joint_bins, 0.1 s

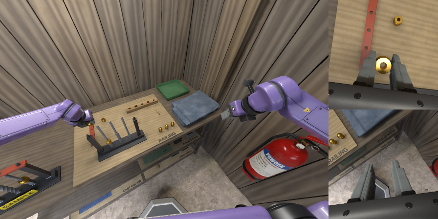R joints 158 89 47 134 56 108 11, 423 -318 315, 43 0 -90, 0 -100 0, 32. L joints 136 64 31 107 61 65 48, 559 397 168, 41 16 -90, 39 -92 1, 28. Torso joints 817. Base. Head -5 46. Camera 130 -7 684, 69 -6 -72, -9 -100 0

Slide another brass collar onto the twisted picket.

128 128 128 128 128 128 128 86 133 122 133 135 130 136 133 0 128 128 128 128 128 128
